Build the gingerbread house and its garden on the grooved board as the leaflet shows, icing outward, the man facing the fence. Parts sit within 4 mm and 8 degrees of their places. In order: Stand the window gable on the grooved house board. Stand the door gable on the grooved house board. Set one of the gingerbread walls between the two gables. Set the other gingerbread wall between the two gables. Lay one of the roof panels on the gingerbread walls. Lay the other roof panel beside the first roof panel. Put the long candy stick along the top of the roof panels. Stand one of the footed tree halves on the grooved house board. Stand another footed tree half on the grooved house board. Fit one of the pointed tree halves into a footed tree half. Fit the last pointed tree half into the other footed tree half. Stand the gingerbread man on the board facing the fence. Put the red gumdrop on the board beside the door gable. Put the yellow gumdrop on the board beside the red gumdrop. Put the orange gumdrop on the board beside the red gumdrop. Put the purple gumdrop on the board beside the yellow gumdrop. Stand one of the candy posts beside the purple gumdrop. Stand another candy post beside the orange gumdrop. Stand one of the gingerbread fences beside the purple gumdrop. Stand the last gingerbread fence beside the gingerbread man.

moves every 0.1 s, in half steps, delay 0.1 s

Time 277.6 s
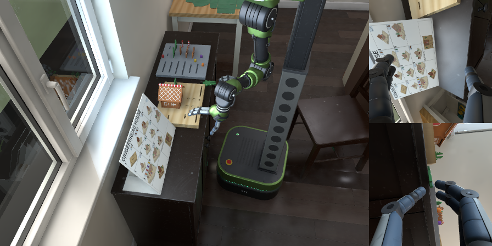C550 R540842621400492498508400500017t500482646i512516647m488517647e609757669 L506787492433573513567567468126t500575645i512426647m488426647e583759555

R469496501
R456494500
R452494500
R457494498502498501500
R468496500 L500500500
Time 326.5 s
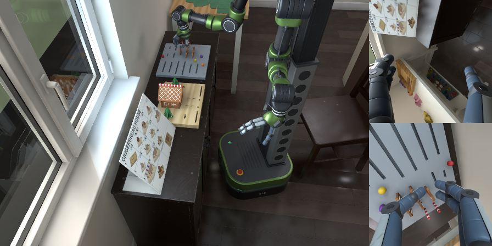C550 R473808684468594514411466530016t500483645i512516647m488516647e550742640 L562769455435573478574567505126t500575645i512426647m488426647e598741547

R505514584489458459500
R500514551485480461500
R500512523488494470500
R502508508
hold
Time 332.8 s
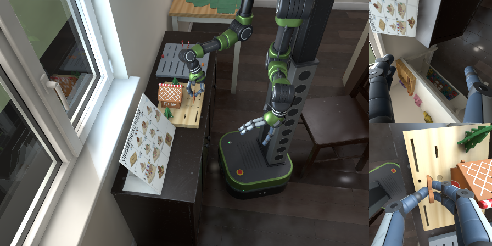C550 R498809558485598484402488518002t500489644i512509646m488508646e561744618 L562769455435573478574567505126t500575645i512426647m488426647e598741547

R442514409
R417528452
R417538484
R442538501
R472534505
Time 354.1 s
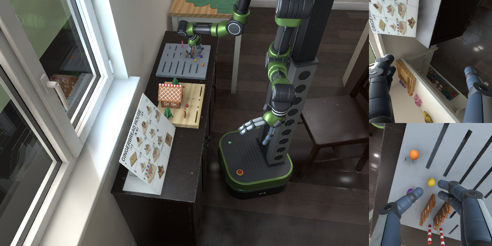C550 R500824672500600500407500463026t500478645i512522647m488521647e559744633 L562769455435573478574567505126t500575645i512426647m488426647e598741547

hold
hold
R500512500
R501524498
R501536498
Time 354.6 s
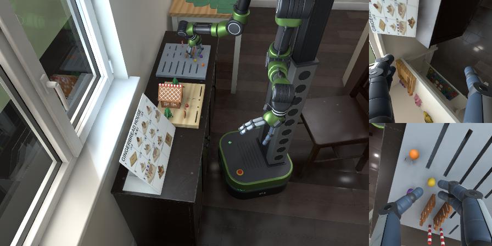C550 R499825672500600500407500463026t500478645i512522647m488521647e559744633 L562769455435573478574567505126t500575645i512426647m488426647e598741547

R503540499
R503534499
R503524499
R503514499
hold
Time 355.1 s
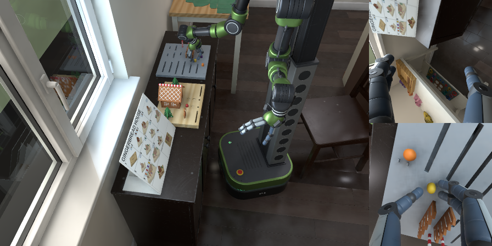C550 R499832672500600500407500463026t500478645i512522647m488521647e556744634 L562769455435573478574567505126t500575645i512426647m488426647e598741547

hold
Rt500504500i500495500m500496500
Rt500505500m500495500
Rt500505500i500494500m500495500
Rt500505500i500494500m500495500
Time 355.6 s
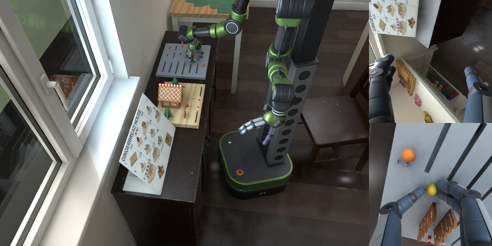C550 R499833672500600500407500463020t500481645i512518647m488518647e556744635 L562769455435573478574567505126t500575645i512426647m488426647e598741547

Rt500505500i500494500m500495500
Rt500505500i500494500m500495500
Rt500501500i500499500m500495500
Rm500497500
Rt500504498i500495498m500498499
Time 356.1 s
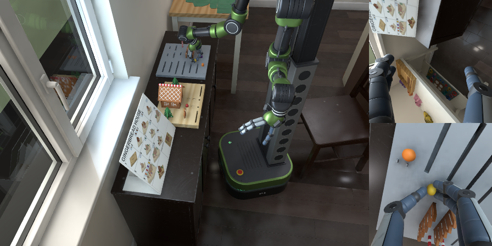C550 R499833672500600500407500463010t500485646i512513648m488512647e556744634 L562769455435573478574567505126t500575645i512426647m488426647e598741547

Rt500507498i500494498m500497499
Rt500506498i500495498m500498498
hold
Rt500504499
Rm500497499
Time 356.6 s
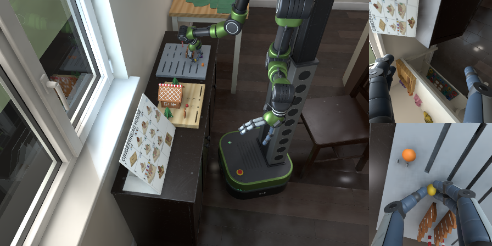C550 R499833672500600500407500463008t500487645i512512647m488512646e556744634 L562769455435573478574567505126t500575645i512426647m488426647e598741547

hold
hold
Rt500505498
hold
R501498498
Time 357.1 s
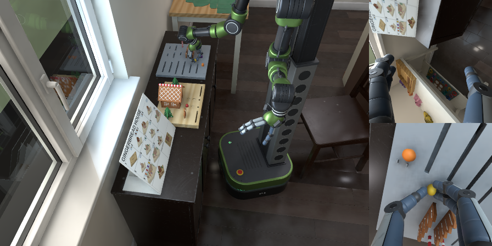C550 R499833672500600500407500463008t500487646i512512647m488512646e556744634 L562769455435573478574567505126t500575645i512426647m488426647e598741547

hold
hold
R501480494i500495498m500496499
R501464482500494500500
R500460449500480500500t500505498
R497468413500464500500
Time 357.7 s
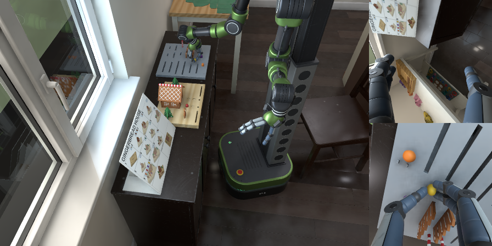C550 R499829671500600500408500461008t500487645i512512647m488512647e559744633 L562769455435573478574567505126t500575645i512426647m488426647e598741547

R496476382500452500500i500494498
R496482364500446500500
R495484356500444500500
R495484354499442502500
R495484354497440501500
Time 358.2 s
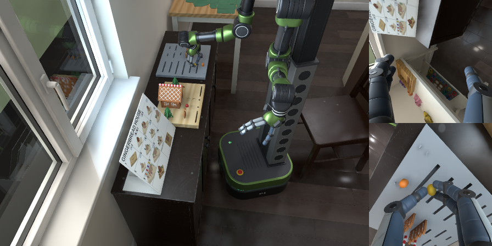C550 R498825646500600501426501433008t500487645i512512647m488512647e568745627 L562769455435573478574567505126t500575645i512426647m488426647e598741547

R495486354497440501500
R495486354498440499500
R496486352498440499500
R496486352497440501500
R496484352497440501500
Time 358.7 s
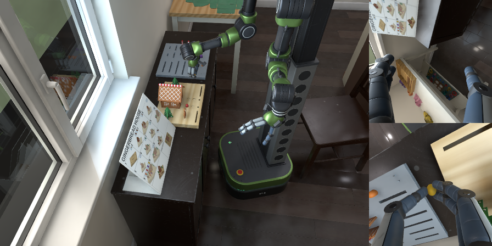C550 R497822619500600501457501410007t500487645i512511647m488512647e570745626 L562769455435573478574567505126t500575645i512426647m488426647e598741547

R493484353497440501500
R489486355498442499500
R475498368498446499500
R459510386498452499500
R450528427498468499500
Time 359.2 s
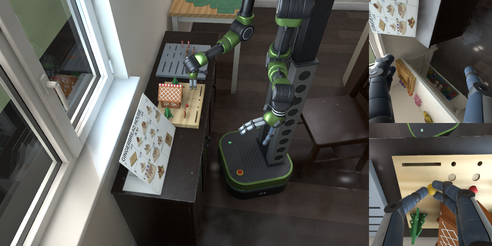C550 R495820587500600501501501400007t500487645i512511647m488512647e561744617 L562769455435573478574567505126t500575645i512426647m488426647e598741547

R453542466497482501500
R468544491t500505498i500496499m500496498
R486534501497498501500
R496520502
Rt500504499i500497499
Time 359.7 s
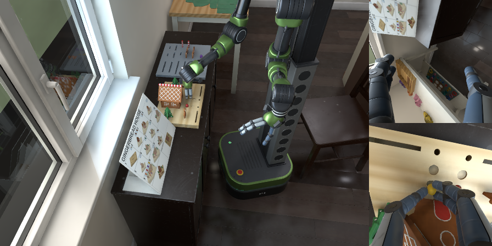C550 R488827580500600500512500401007t500487645i512511647m488512646e554742612 L562769455435573479574567505126t500575645i512426647m488426647e598741547

Rt500503499m500497499
hold
hold
R502504501502500501500
R503508502503500502500
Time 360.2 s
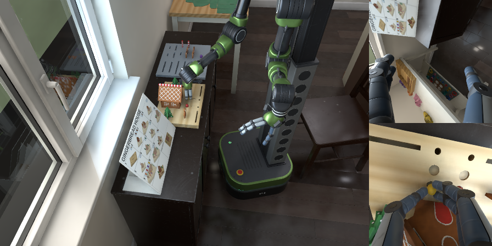C550 R487829580500600500512500401007t500487645i512512647m488512646e554742612 L562769455435573478574567505126t500575645i512426647m488426647e598741547

R503508502
R502508501
R502506501
R502506501t500503499i500498499m500498499
Rt500501500i500499500m500499500
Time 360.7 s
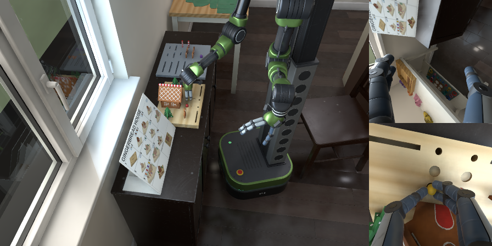C550 R488830580499600502512502401008t500487645i512512647m488512646e553742611 L562769455435573478574567505126t500575645i512426647m488426647e598741547

Rt500499500i500501500m500501500
Rt500498500i500503500m500502500
Rt500497500i500504500m500504500
Rt500496500i500506501m500505500
Rt500494500i500508500m500506500
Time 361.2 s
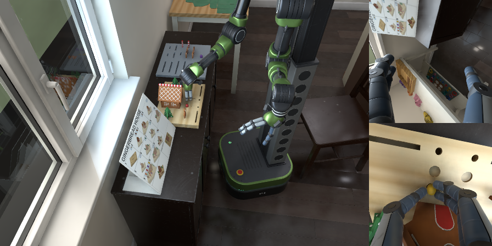C550 R488830580499600501512502401013t500484645i512514646m488515646e553742611 L562769455435573478574567505126t500575645i512426647m488426647e598741547

Rt500494500i500508500m500506500
Rt500497500i500507500m500503500
hold
Rm500501500
Rt500503499i500498500m500498500
Rt500506498i500496499m500497499
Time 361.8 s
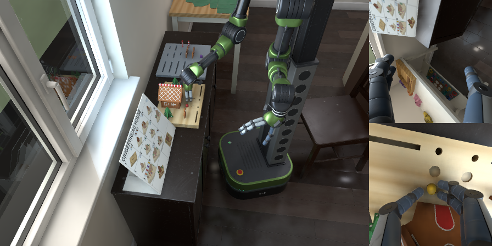C550 R488831580499600501512502401023t500480645i512521646m488519646e553742611 L562769455435573478574567505126t500575645i512426647m488426647e598741547

hold
Ri500497499m500497499
Rt500496502i500501501m500502501
hold
R502488501t500494501i500503501m500505501
R502470501i500503501
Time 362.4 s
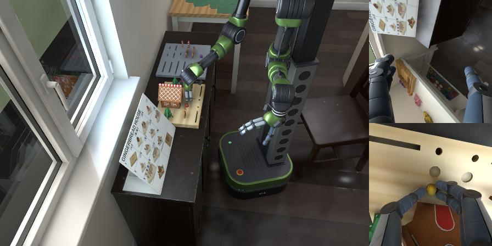C550 R488831580499600501512502401020t500481645i512519646m488518646e553742611 L562769455435573478574567505126t500575645i512426647m488426647e598741547

R505456512500504500500
R511452532500508500500t500499500
R521460563500518500500
R531474594500526500500
R539488617500532500500
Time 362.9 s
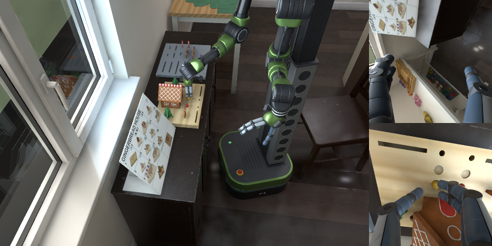C550 R489823586499600501506501400026t500478645i512521647m488521647e560744617 L562769455435573479574567505126t500575645i512426647m488426647e598741547

R543496629500536500500
R546498633500538500500
R546498633500538500500
R544496632500538500500
R544498632500538500500
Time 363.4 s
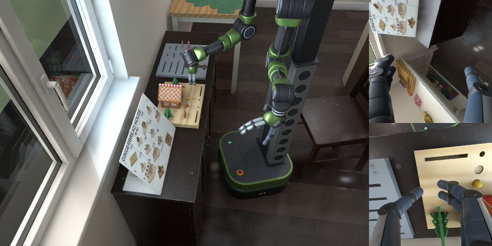C550 R497822612500600500480500402026t500478645i512521647m488521647e573746627 L562769455435573478574567505126t500575645i512426647m488426647e598741547

R543498633500538500500
R545498634500536500500
R546498633503536499500
R546498633503536499500
R542498626503536499500
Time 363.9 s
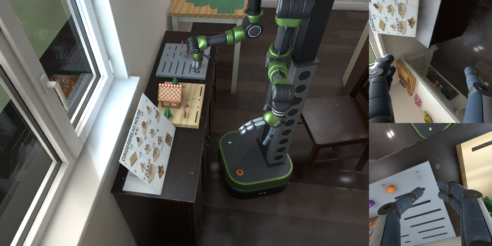C550 R505821637500600499457499410026t500478645i512521647m488521647e581745627 L562769455435573478574567505126t500575645i512426647m488426647e598741547

R538500614502532501500
R530506591502526501500
R521516560502518501500
R510518534
R505514515
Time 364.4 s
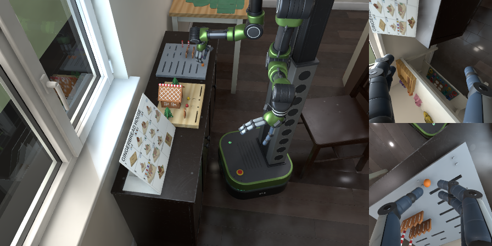C550 R511822659500600499439499421026t500478645i512521647m488521647e582745625 L562769455435573478574567505126t500575645i512426647m488426647e598741547

hold
hold
hold
R501512498501500498500
R501526498
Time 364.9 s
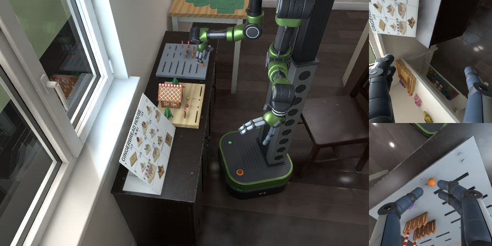C550 R512824661500600500438500422026t500478645i512521647m488521647e581745625 L562769455435573478574567505126t500575645i512426647m488426647e598741547

R501538498
R500542500
R500536500
R502526501
hold
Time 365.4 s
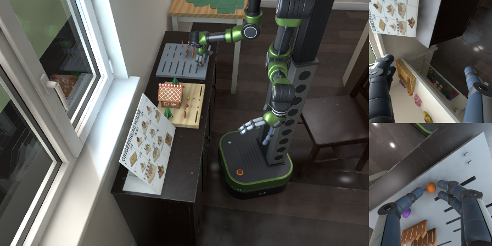C550 R512832661501600500438501422026t500478645i512521647m488521647e578745626 L562769455435573478574567505126t500575645i512426647m488426647e598741547

hold
hold
Rt500503500i500495500m500496500
Rt500504500m500495500
Rt500504500i500494500m500495500
R501502498t500499500i500494500m500495500
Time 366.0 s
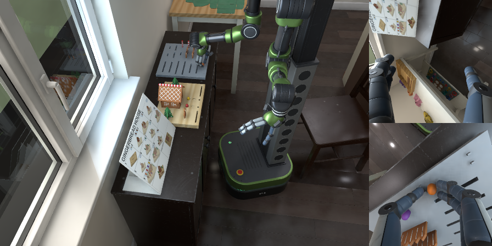C550 R512832661501600500438501422021t500479645i512517647m488518647e578745626 L562769455435573478574567505126t500575645i512426647m488426647e598741547

Ri500494500m500495500
Ri500494500m500495500
Ri500494500m500495500
Ri500494500m500495500
Ri500494499m500495500
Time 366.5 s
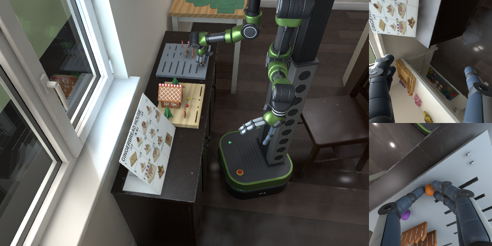C550 R512832661501600500438501422015t500478645i512509647m488511647e578745626 L562769455435573478574567505126t500575645i512426647m488426647e598741547

Ri500498499m500495500
Rt500501500i500498499m500499499
Rt500504499i500497499m500498499
Rt500506498i500496498m500498498
Rm500497499
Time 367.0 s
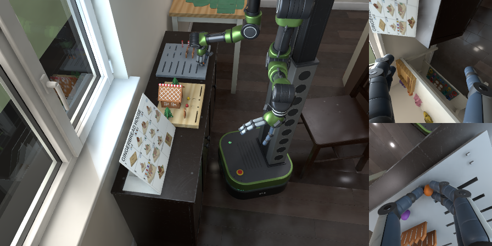C550 R512832661501600500438501422012t500478645i512506647m488508646e578745626 L562769455435573478574567505126t500575645i512426647m488426647e598741547

Ri500496499m500497499
Rt500505499i500496499
hold
hold
hold
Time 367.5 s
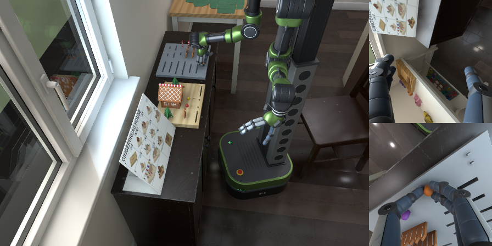C550 R512833661500600500438501422011t500478645i512505646m488507646e578745626 L562769455435573478574567505126t500575645i512426647m488426647e598741547

hold
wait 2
R500482496500498500500
R499466486500494500500
R492464454500482500500
R484472419500470500500i500497499
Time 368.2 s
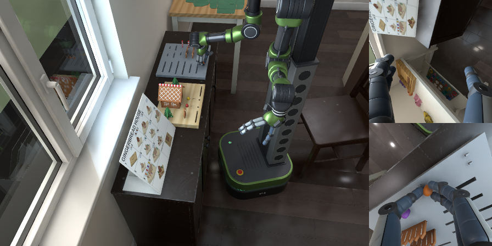C550 R512831660501600500439501421009t500479645i512504646m488506646e579745626 L562769455435573478574567505126t500575645i512426647m488426647e598741547

R477484388498458499500t500502499
R473490371497450501500t500503499
R473494362497446501500i500496498m500497499
R474494360497444501500t500504499
R473494359497444501500
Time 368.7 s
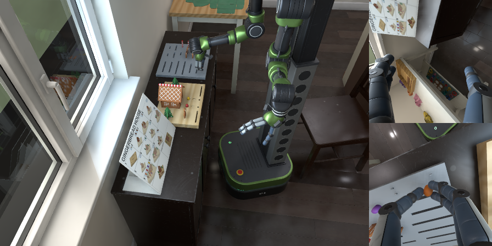C550 R507827639501600501463501407009t500479645i512504646m488506646e583745628 L562769455435573478574567505126t500575645i512426647m488426647e598741547

R473494359497444501500
R474494358497446501500
R472494357498446499500
R472494357498446499500
R471494358498444499500
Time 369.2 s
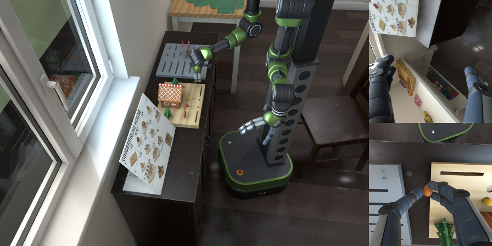C550 R502826610500600501502501400008t500479645i512504646m488506646e576745628 L562769455435573478574567505126t500575645i512426647m488426647e598741547

R471492358497444501500
R473492359497444501500
R473492362497446501500
R475496368498448499500
R479504389498456499500
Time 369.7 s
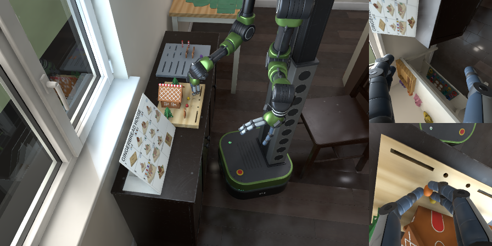C550 R497824581500600501540501408008t500479645i512504646m488506646e565745619 L562769455435573478574567505126t500575645i512426647m488426647e598741547

R484514412498466499500
R491522448497480501500
R496524475497490501500
R501518494
Rt500502500i500497499m500498499
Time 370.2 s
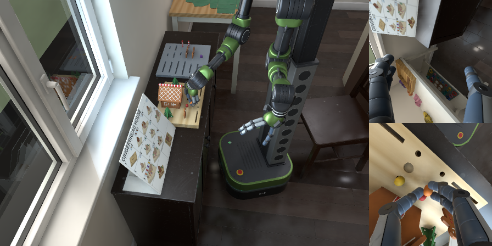C550 R493828564501600501560500420008t500479645i512504646m488506646e558743610 L562769454435573479574567505126t500575645i512426647m488426647e598741547

hold
hold
hold
hold
R504500498
R505502496
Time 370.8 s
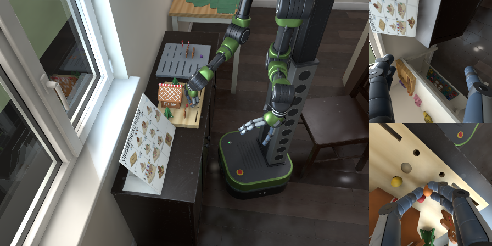C550 R494829564501600500560500420009t500479645i512504646m488506646e558743610 L562769455435573479574567505126t500575645i512426647m488426647e598741547

R505504496
R504506498
R504506500
R503506502
R503506502
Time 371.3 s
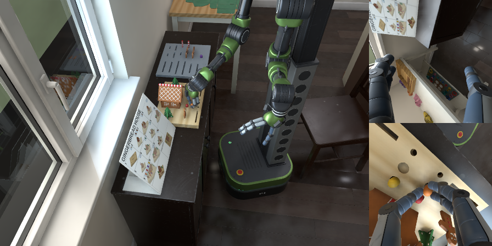C550 R494830563500600500560500420009t500479645i512504646m488506646e558742609 L562769455435573478574567505126t500575645i512426647m488426647e598741547

Ri500498499
R502502501t500501500i500499500m500499500
Rt500499500i500501500m500501500
Rt500497500i500502500m500502500
Rt500496500i500503500m500504500
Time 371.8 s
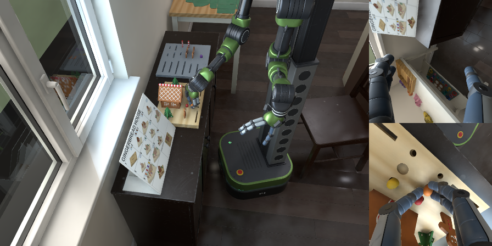C550 R494830563500600500560500420010t500479645i512505647m488507646e558742609 L562769455435573478574567505126t500575645i512426647m488426647e598741547

Rt500495500i500504500m500505500
Rt500489500i500518500m500515500
Rt500488501i500513500
Rt500489500i500516500
Ri500510500m500505500
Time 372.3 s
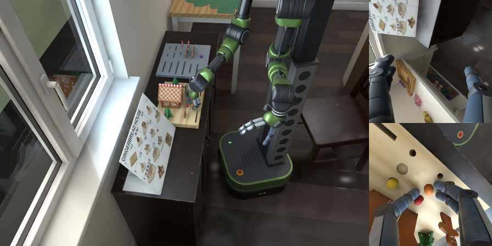C550 R494831563500600500560500420034t500468645i512519646m488521646e558742609 L562769455435573479574567505126t500575645i512426647m488426647e598741547

Rt500501500i500505500
Rt500509500i500501500
Rt500502500i500498500m500499500
R502500501t500504499i500495499m500496499
Rt500503499
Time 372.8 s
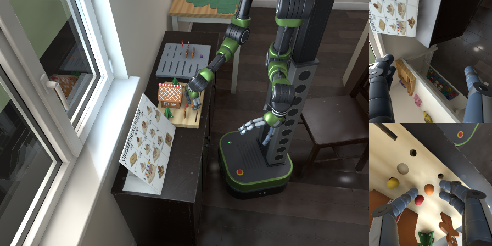C550 R494831563500600500560500420038t500469645i512524646m488523646e558742609 L562769455435573478574567505126t500575645i512426647m488426647e598741547

hold
Rt500503500m500499500
R502498501t500501500i500498500m500498500
R502484501t500501500i500497500m500497500
R502464504t500502500i500497500
R504452521499506502500
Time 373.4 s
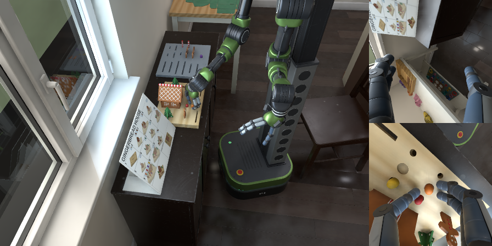C550 R494829563500600500560500420028t500473644i512518645m488517645e558743609 L562769455435573479574567505126t500575645i512426647m488426647e598741547

R509452544500514500500t500503501i500503501m500504501
R512466579500524500500
R518480609500534500500t500503501
R519492631500540500500t500501500i500500501m500499500
R521496639500542500500t500501500i500501500m500500501
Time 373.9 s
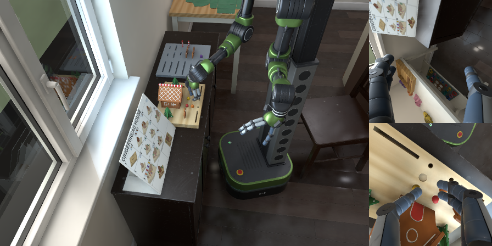C550 R496822579500600500545499411027t500476645i512520646m488521646e566745620 L562769455435573479574567505126t500575645i512426647m488426647e598741547

R523498640502544501500t500502499i500499500m500499500
R525498641502544501500t500502500i500501500m500501500
R523498640502544501500m500501500
R523498640501544498500
R522498642503544499500
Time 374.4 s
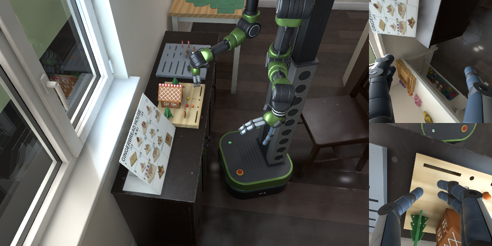C550 R500822608500600499515499401026t500478645i512521646m488521646e577745629 L562769455435573479574567505126t500575645i512426647m488426647e598741547

R522498642503544499500
R522498642502544501500
R522498642502544501500
R523500640502544501500
R522500642503544499500
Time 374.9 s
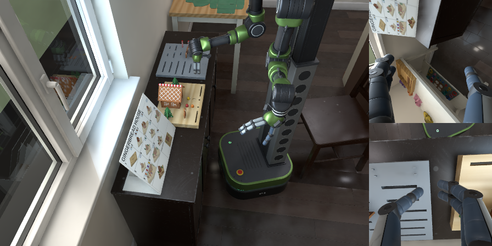C550 R503822634500600499487499401026t500478645i512521646m488521646e583745629 L562769455435573478574567505126t500575645i512426647m488426647e598741547

R520498641503544499500
R520498641503544499500
R520498641503544499500
R520498641503544499500
R520500634503540499500
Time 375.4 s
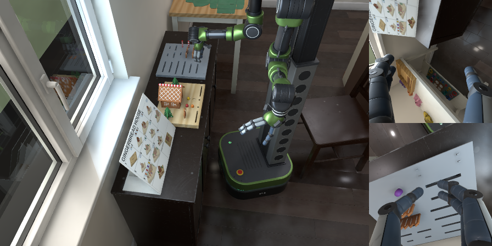C550 R507821663500600499457499410026t500478645i512521646m488521646e581745625 L562769455435573478574567505126t500575645i512426647m488426647e598741547

R519500619503536499500
R513510589503526499500
R508518558503518499500
R504518530
hold
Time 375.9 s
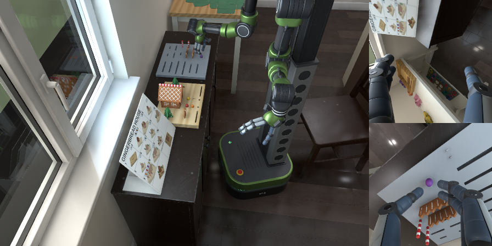C550 R509824683500600499439500421026t500478645i512521646m488521646e571745629 L562769455435573478574567505126t500575645i512426647m488426647e598741547

hold
hold
R504512498
R505526499502500501500
R505538499
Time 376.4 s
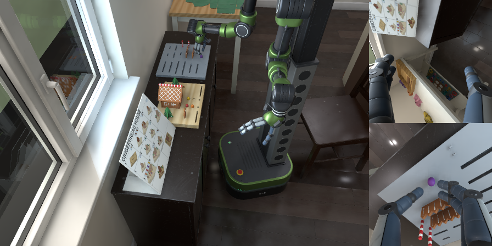C550 R509825683500600500438500421026t500478645i512521646m488521646e570745629 L562769455435573478574567505126t500575645i512426647m488426647e598741547

R503540499
R501534498
R501524498
hold
hold
